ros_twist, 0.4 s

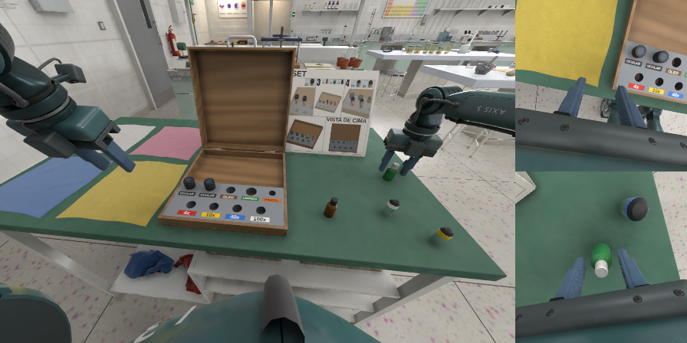R 569 -372 841, 0 0 -100, -28 -96 0, 48. L 353 315 975, 30 1 -96, 0 -100 -1, 45. Base. Head 6 40. Camera 114 8 1181, 76 8 -64, 10 -100 0

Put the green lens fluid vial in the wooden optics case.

right_twist: {linear: {x: 0.000, y: 0.000, z: 0.000}, angular: {x: 0.00, y: 0.00, z: 0.00}}
right_gripper: {position: 0.040}
left_twist: {linear: {x: 0.000, y: 0.000, z: 0.000}, angular: {x: 0.00, y: 0.00, z: 0.00}}
left_gripper: {position: 0.045}
cmd_vel: {linear: {x: 0.000, y: 0.000}, angular: {z: 0.000}}
head: {pan: 0.00, tilt: 0.00}
